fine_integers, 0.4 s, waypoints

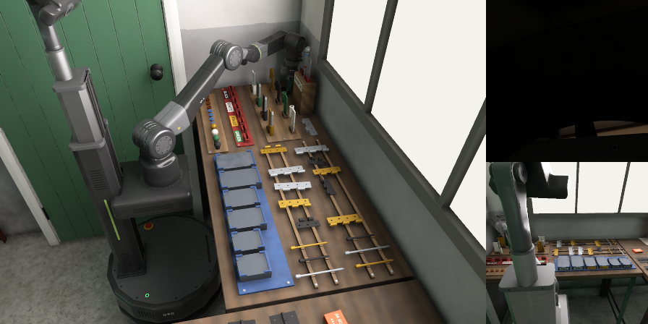R 685 397 6, -7 1 -100, -12 -99 0, 14. Base. Camera 199 -1134 881, 13 76 -64, 98 -18 -2
68523,39698,593,-31317,1815,1106,1387,0,0,0

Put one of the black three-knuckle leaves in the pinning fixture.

68350,39631,3344,-31303,1806,1077,30,-5,-5,0
